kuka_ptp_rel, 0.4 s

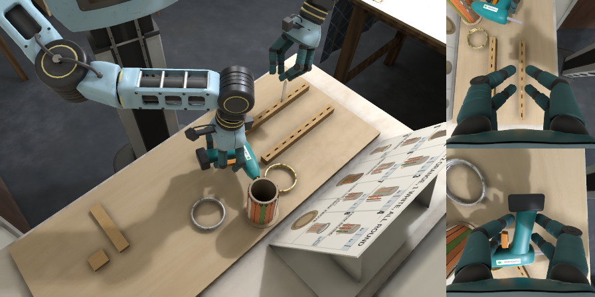R joints 71 -10 -82 54 -110 96 69, 466 74 82, -8 -12 -99, -99 10 7, 30, tips 19 -17 131, 19 29 131, -19 26 131, -19 -38 131. L joints 106 103 -117 127 108 -62 31, 360 290 158, 17 -53 -83, -97 -26 -3, 14, tips 19 15 131, 19 -15 131, -19 -15 131, -19 15 131. Torso joints 756. Base. Camera 893 -106 777, -52 23 -82, 43 90 -3

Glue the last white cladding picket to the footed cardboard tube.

R: PTP_REL {A1 0.01, A2 0.51, A3 0.10, A4 0.78, A5 0.00, A6 -0.08, A7 0.23}
R: GRIP(14.3)
L: PTP_REL {A1 -0.12, A2 -0.03, A3 0.18, A4 -0.10, A5 0.11, A6 -0.33, A7 -0.05}
L: GRIP(13.9)
